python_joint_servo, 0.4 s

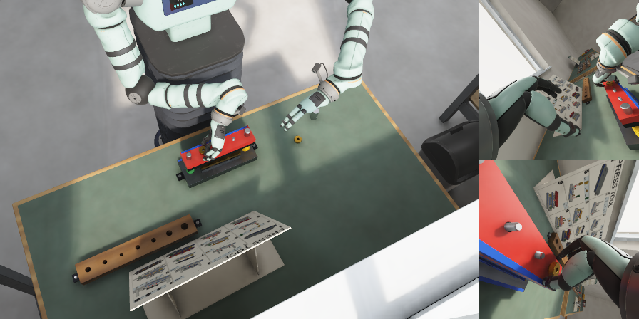R joints 22 2 -45 96 38 -162 113, 377 -114 124, -19 -55 -81, 95 -32 0, 27, tips 14 11 104, 13 64 105, 6 37 57. L joints 45 61 -54 97 144 -42 -48, 456 126 253, 0 -53 -85, -37 79 -49, 69, tips 13 2 105, 20 -80 105, 5 -81 105. Torso joints 425. Base. Camera 924 -313 1229, -39 23 -89, 44 90 4
right.servo_j([0.389, 0.039, -0.789, 1.674, 0.660, -2.832, 1.964])
right.gripper.move(0.027)
right.move_thumb(0.014, 0.011, 0.104)
right.move_index(0.013, 0.064, 0.105)
right.move_middle(0.006, 0.037, 0.057)
left.servo_j([0.778, 1.059, -0.947, 1.699, 2.507, -0.729, -0.831])
left.gripper.move(0.069)
left.move_thumb(0.013, 0.002, 0.105)
left.move_index(0.020, -0.080, 0.105)
left.move_middle(0.005, -0.081, 0.105)
torso.move(0.425)
base.move(0.000, 0.000, 0.000)

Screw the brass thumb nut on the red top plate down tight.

right.servo_j([0.387, 0.034, -0.784, 1.679, 0.657, -2.839, 1.960])
right.gripper.move(0.025)
right.move_thumb(0.012, 0.013, 0.105)
right.move_middle(0.006, 0.036, 0.062)
left.move_thumb(0.012, 0.003, 0.105)
left.move_index(0.020, -0.081, 0.105)
left.move_middle(0.005, -0.080, 0.105)
